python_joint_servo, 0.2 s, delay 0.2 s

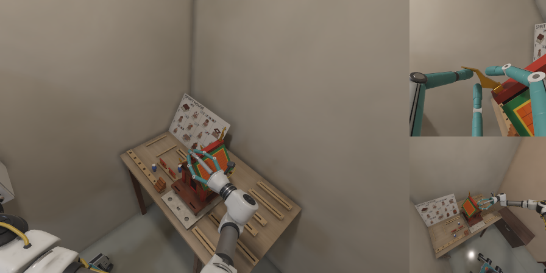R joints 56 81 -88 85 13 63 -149, 565 -341 401, 43 90 -2, 35 -19 -92, 22, tips 0 -15 199, 19 10 199, -14 8 199. Torso joints 509. Base. Camera 69 -596 1037, 67 27 -69, 44 -90 7
arm.servo_j([0.975, 1.408, -1.530, 1.488, 0.226, 1.100, -2.597])
arm.gripper.move(0.022)
arm.move_thumb(0.000, -0.015, 0.199)
arm.move_index(0.019, 0.010, 0.199)
arm.move_middle(-0.014, 0.008, 0.199)
torso.move(0.509)
base.move(0.000, 0.000, 0.000)

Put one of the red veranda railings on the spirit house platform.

arm.servo_j([0.969, 1.421, -1.530, 1.473, 0.227, 1.128, -2.597])
arm.gripper.move(0.024)
arm.move_thumb(0.000, -0.018, 0.200)
arm.move_index(0.016, 0.009, 0.199)
arm.move_middle(-0.016, 0.009, 0.200)
